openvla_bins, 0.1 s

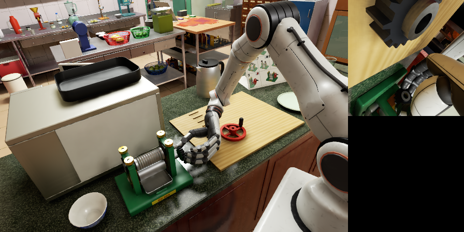R 39 136 787, -87 40 -29, 50 74 -46, 36, tips 22 39 176, 30 95 178, 5 96 179, -18 89 173, -39 92 155. Base. Camera 626, -9 -82 -56

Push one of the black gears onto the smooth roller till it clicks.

126 129 128 127 128 127 40 128 128 128 128 128 128 128 128 128 128 128 128 128 128 128 128 128 128
